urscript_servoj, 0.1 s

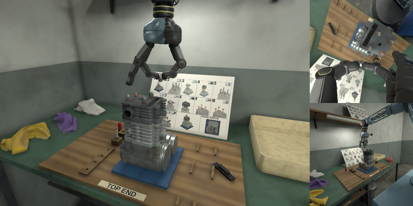R joints 62 43 75 92 -39 79 -104, 701 -154 321, -2 5 -100, -53 85 5, 6, tips 0 -17 158, 30 95 176, 0 12 160, -30 95 176. Torso joints 456. Base. Camera 204 -407 442, 82 45 -35, 48 -88 -1
servoj([1.0752, 0.7453, 1.3138, 1.5985, -0.6819, 1.3783, -1.8116])
rq_move(246)
set_thumb([0.000, -0.017, 0.158])
set_index([0.030, 0.095, 0.176])
set_middle([0.000, 0.012, 0.160])
set_ring([-0.030, 0.095, 0.176])
set_torso([0.456])
set_base([0.000, 0.000, 0.0000])

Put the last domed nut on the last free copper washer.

servoj([1.1284, 0.7033, 1.4040, 1.7112, -0.6523, 1.3654, -1.8664])
rq_move(255)
set_thumb([0.000, -0.012, 0.155])
set_index([0.030, 0.096, 0.176])
set_middle([0.000, 0.005, 0.156])
